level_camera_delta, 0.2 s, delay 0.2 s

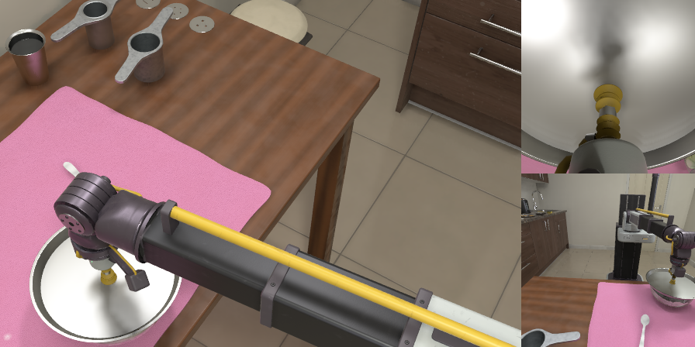R -217 966 558, 0 100 0, -53 0 -85, 0. Camera 1050, 1 78 62, 100 -2 0

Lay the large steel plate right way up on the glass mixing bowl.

R500502500500500500540
